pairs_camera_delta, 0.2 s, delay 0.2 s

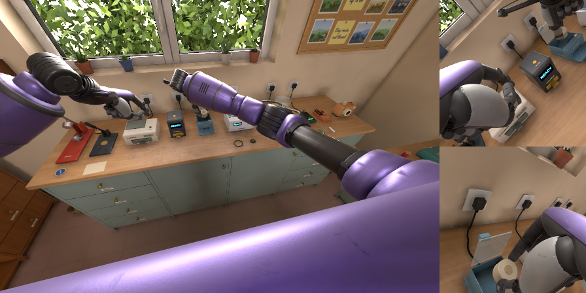R -110 -243 1012, -2 56 83, 64 -63 44, 27, tips 26 46 218, 26 118 219, 11 79 110, -17 75 98, -39 73 89. L -421 -99 730, -1 69 72, -4 72 -69, 0, tips 57 -137 166, 51 -192 212, 9 -70 112, -18 -66 103, -38 -66 96. Camera 690, 0 -70 -72

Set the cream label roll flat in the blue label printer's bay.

R: position x=-3 y=+15 z=+34 rotation rx=+2.5 ry=-0.8 rz=+0.5 grip=-15 thumb thumb_x=+1 thumb_y=+14 thumb_z=-3 index index_x=+2 index_y=-13 index_z=-3 middle middle_x=+0 middle_y=+0 middle_z=+0 ring ring_x=+0 ring_y=+0 ring_z=+0 little little_x=+1 little_y=+0 little_z=+0 | L: position x=+0 y=+0 z=+0 rotation rx=-0.1 ry=+0.1 rz=+0.0 thumb thumb_x=+0 thumb_y=+1 thumb_z=+1 index index_x=+0 index_y=+0 index_z=+0 middle middle_x=+0 middle_y=+0 middle_z=+0 ring ring_x=+0 ring_y=+0 ring_z=+0 little little_x=+0 little_y=+0 little_z=+0
